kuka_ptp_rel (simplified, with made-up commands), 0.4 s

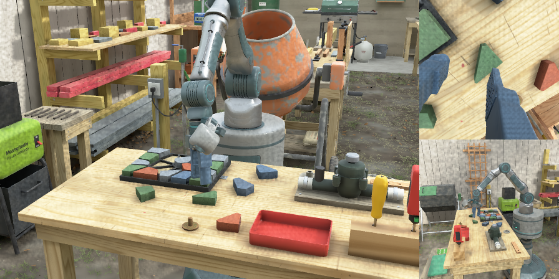R joints 12 33 102 12 36 40, 614 -91 73, 18 9 -98, 86 47 20, 57. Torso joints 132. Base. Camera 1851 47 625, -94 -9 -33, -10 100 -1

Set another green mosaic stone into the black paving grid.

PTP_REL {A1 -2.40, A2 2.00, A3 -3.07, A4 0.28, A5 1.02, A6 -0.58}
